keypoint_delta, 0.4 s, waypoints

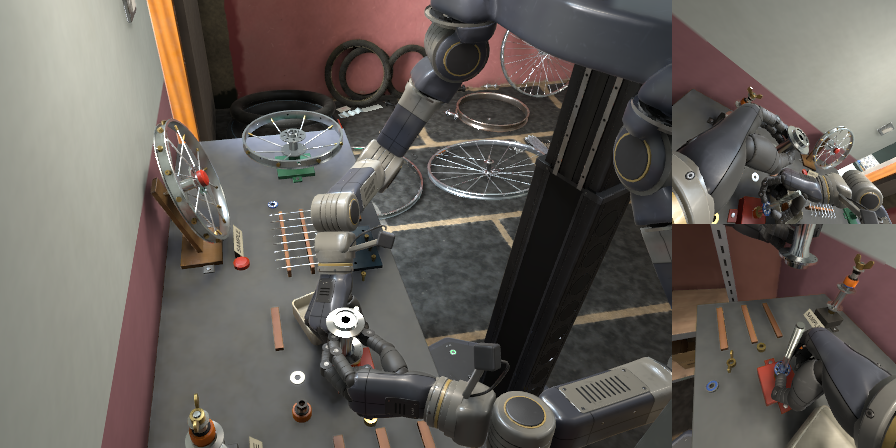R 31 726 532, 37 90 -21, -50 0 -87, 11, tips 18 28 107, 18 64 109, 7 45 63, -10 43 56, -22 42 52. L 14 559 432, -42 12 90, 90 0 43, 16, tips 15 -31 124, 24 -61 126, 6 -62 125, -10 -43 56, -22 -42 51. Base. Camera 1617, 0 64 77, 100 0 0

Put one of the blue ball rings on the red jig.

R500526500495499490506499510t500502498i500497498m500500500r500500500l500500500 L500500500487499494513499507t503480494i498510497m500509496r500500500l500500500 B500500500
